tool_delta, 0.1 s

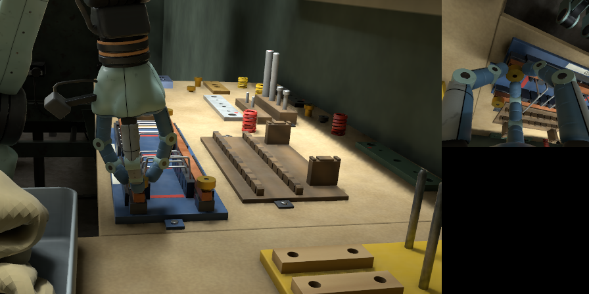R -91 243 637, 11 99 8, -11 -7 99, 23, tips 0 -20 146, 17 9 146, -16 9 147. Base. Camera 304, 2 30 96, 100 -7 0

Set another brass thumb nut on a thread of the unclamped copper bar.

R500500500500500500502t500498500i500500500m500500500 B500500500
